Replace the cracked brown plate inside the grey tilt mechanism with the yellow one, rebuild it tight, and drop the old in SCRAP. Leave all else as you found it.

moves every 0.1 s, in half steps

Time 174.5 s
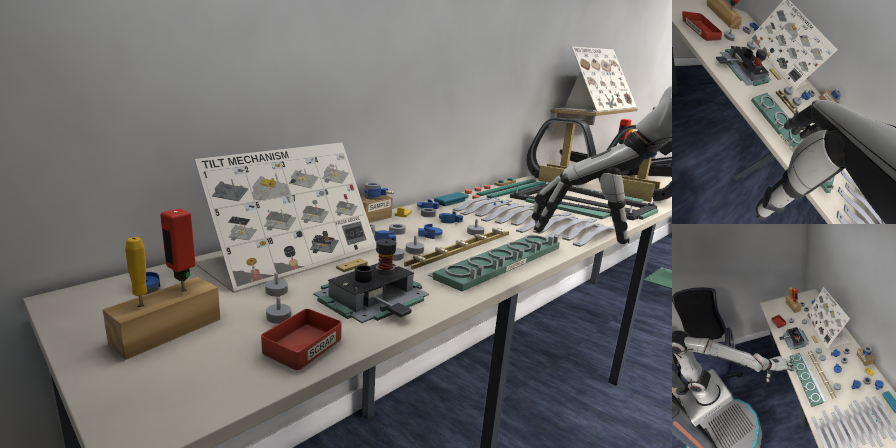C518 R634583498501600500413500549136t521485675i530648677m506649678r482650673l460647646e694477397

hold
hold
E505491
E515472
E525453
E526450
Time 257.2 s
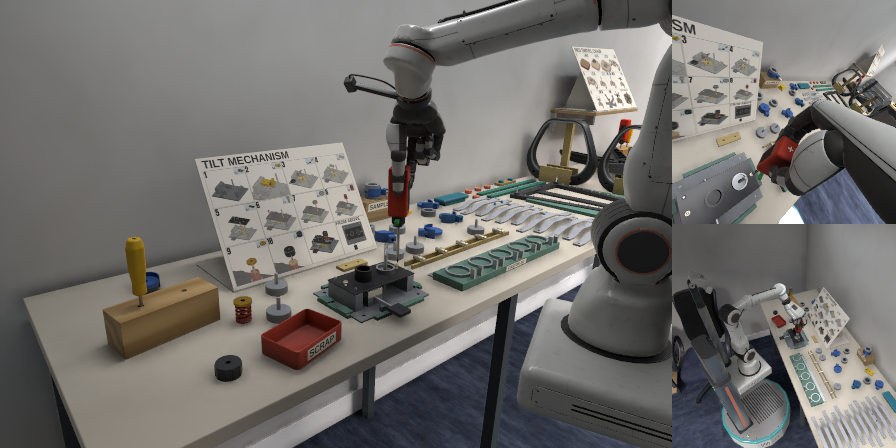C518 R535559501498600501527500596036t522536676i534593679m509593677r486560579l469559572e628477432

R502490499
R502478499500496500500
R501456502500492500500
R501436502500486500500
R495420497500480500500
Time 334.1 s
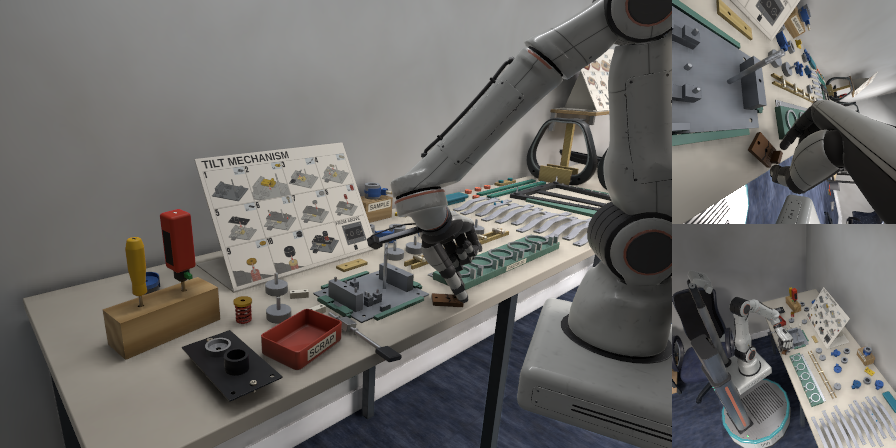C518 R566610480547588495514498599018t521539676i522595678m509562602r486557588l469556581e607479437

R500480500r500500503
R500484500r500500503l501500502
R500488500r500500503l501499501
hold
hold
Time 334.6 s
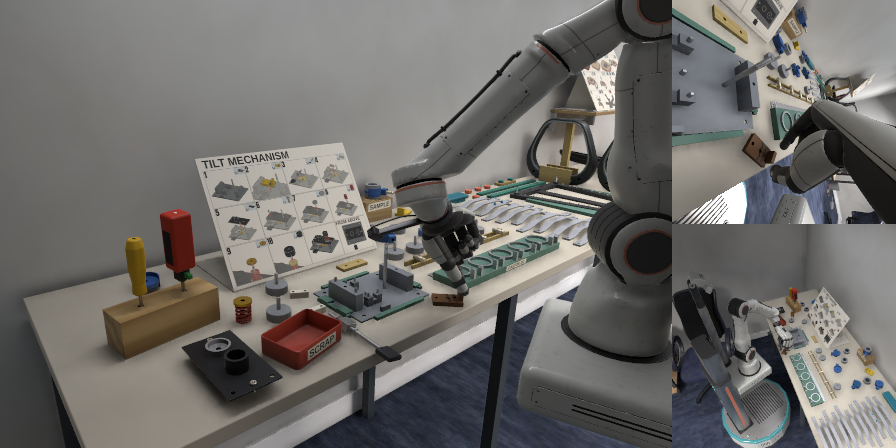C518 R566606480547588495514498599019t521539676i522595678m509562605r486557593l470556584e610478436

Rr500500501
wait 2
R501490502
R501482502
R501474502
R501472502
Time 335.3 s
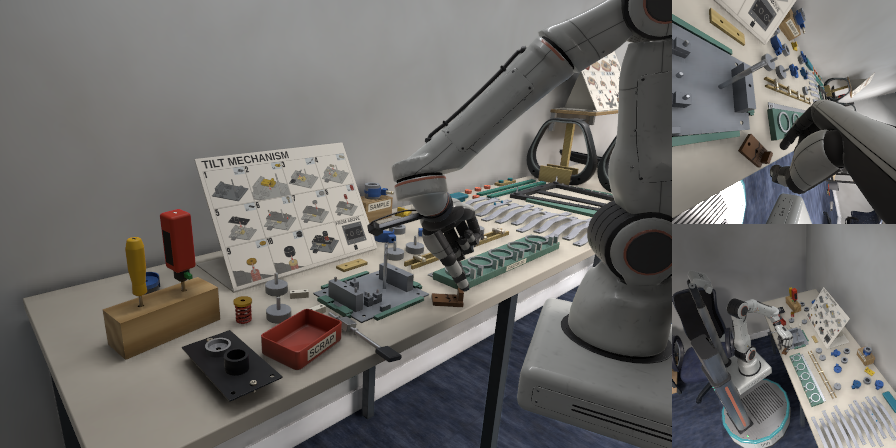C518 R566603481547588495514498599019t521539676i522595678m509562605r486557594l470555584e612478436

R502474499
R502480499i501500500
Rm499500501
R501496502
hold
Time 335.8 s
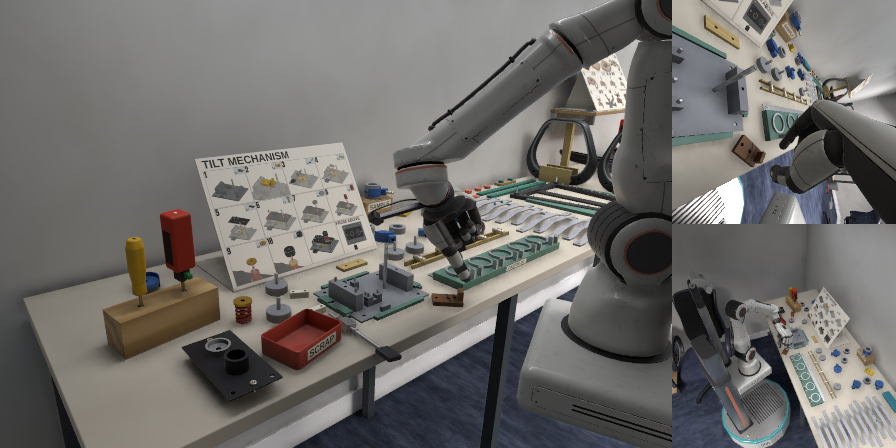C518 R566599480547588495514498599019t521539676i523595678m508561605r486557594l470555584e616477435

hold
hold
B499497500
B496488500
B492475500
B488462500
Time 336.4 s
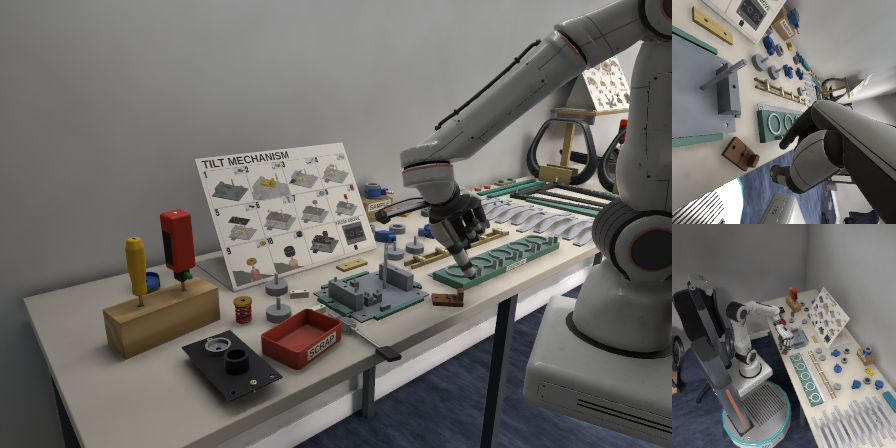C518 R571599485547588496514497599019t521539676i523595678m508561605r486557594l470555584e619477439

B484453500
B482446500
Rm499500500 B481442500
B481441500
B482445500
